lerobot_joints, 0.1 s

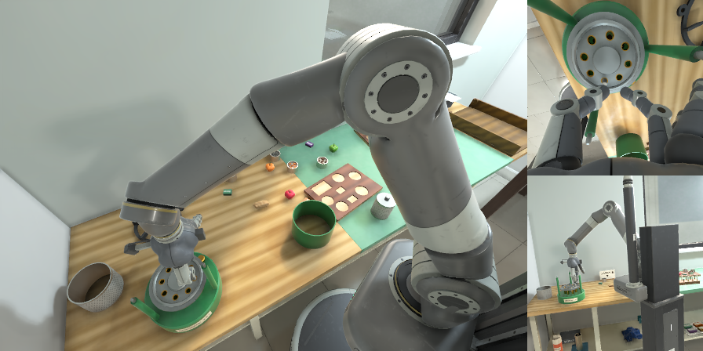R joints -16 28 23 102 -34 59 67, 528 297 161, 7 -2 -100, 81 -59 6, 18, tips 0 -22 176, 30 124 157, 0 19 178, -30 125 157. Torso joints 735. Camera 184 353 767, 48 -50 -72, -74 -67 -4
{"j1.pos": -16.1, "j2.pos": 28.3, "j3.pos": 22.5, "j4.pos": 101.6, "j5.pos": -33.6, "j6.pos": 59.4, "j7.pos": 67.2, "grip.pos": 12, "thumb_x.pos": 0.0, "thumb_y.pos": -22.0, "thumb_z.pos": 176.1, "index_x.pos": 30.3, "index_y.pos": 124.3, "index_z.pos": 157.1, "middle_x.pos": 0.0, "middle_y.pos": 19.1, "middle_z.pos": 177.9, "ring_x.pos": -30.3, "ring_y.pos": 124.7, "ring_z.pos": 157.0, "t1.pos": 735.4}

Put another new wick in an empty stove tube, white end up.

{"j1.pos": -13.9, "j2.pos": 23.9, "j3.pos": 23.0, "j4.pos": 100.9, "j5.pos": -32.6, "j6.pos": 64.8, "j7.pos": 61.9, "grip.pos": 11, "thumb_x.pos": 0.0, "thumb_y.pos": -21.7, "thumb_z.pos": 175.6, "index_x.pos": 30.3, "index_y.pos": 124.4, "index_z.pos": 157.0, "middle_x.pos": 0.0, "middle_y.pos": 18.5, "middle_z.pos": 177.7, "ring_x.pos": -30.3, "ring_y.pos": 124.8, "ring_z.pos": 157.2, "t1.pos": 735.6}
